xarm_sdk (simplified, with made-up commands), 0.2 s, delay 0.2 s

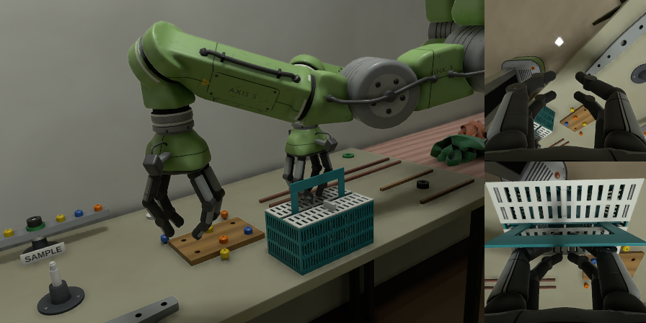R 362 -6 131, 0 -1 -100, 72 70 -1, 8, tips 19 -13 146, 18 12 146, -18 11 146, -18 -12 146. L 523 332 211, 0 0 -100, 100 -7 0, 29, tips 18 23 147, 18 -22 147, -18 -23 146, -18 23 147. Base. Camera 289 901 488, 22 -93 -29, -97 -21 -9
right.set_servo_cartesian([361.9, -6.5, 131.3, -179.5, 0.5, 134.3])
right.set_gripper_position(56)
right.move_thumb(19.0, -12.9, 145.7)
right.move_index(18.4, 11.5, 145.7)
right.move_middle(-18.4, 11.0, 145.9)
right.move_ring(-18.4, -12.3, 145.7)
left.set_servo_cartesian([522.8, 331.7, 210.6, -179.9, 0.1, 86.1])
left.set_gripper_position(196)
left.move_thumb(18.4, 22.8, 146.6)
left.move_index(18.4, -22.3, 147.0)
left.move_middle(-18.4, -22.6, 146.3)
left.move_ring(-18.4, 23.0, 146.5)
base.move(0.0, 0.0, 0.0)

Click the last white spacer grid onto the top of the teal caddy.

right.set_servo_cartesian([372.5, -16.7, 205.0, -179.5, 0.6, 134.3])
right.set_gripper_position(340)
right.move_thumb(18.4, -33.5, 146.8)
right.move_index(18.4, 33.2, 146.7)
right.move_middle(-18.4, 33.2, 147.0)
right.move_ring(-18.4, -33.1, 146.9)
left.set_servo_cartesian([522.8, 331.8, 210.3, -179.9, 0.1, 86.1])
left.set_gripper_position(195)
left.move_thumb(18.4, 22.4, 146.6)
left.move_index(18.4, -22.5, 147.0)
left.move_middle(-18.4, -23.1, 146.3)
left.move_ring(-18.4, 23.1, 146.5)
base.move(-0.2, -0.1, 0.0)
